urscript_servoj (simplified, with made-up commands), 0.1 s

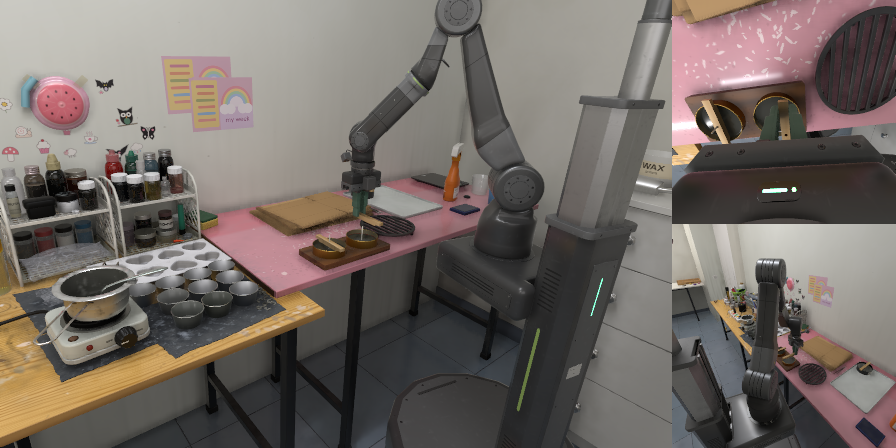R joints -53 34 105 0 41 42, 350 280 877, 0 0 -100, 19 -98 0, 13. Torso joints 440. Base. Camera -686 882 1292, 83 -42 -36, -44 -90 5
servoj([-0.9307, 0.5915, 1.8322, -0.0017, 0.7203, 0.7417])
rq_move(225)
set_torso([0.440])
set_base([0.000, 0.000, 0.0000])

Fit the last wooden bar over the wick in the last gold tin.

servoj([-0.9357, 0.5957, 1.8271, -0.0019, 0.7214, 0.7468])
rq_move(235)
